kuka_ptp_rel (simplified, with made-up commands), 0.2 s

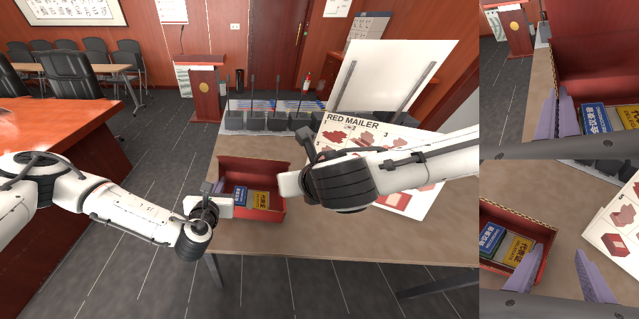R joints 115 34 -116 134 55 -80 98, 466 -138 196, 67 -7 -74, 9 -98 18, 54. L joints 79 29 -118 124 -4 -90 115, 517 90 116, 92 -5 -39, -4 -100 3, 2. Torso joints 372. Base. Head 3 42. Camera 153 5 548, 74 4 -67, 5 -100 0

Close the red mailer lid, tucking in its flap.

R: PTP_REL {A1 6.33, A2 4.34, A3 2.69, A4 -7.14, A5 18.54, A6 4.28, A7 -28.49}
L: GRIP(0.0)
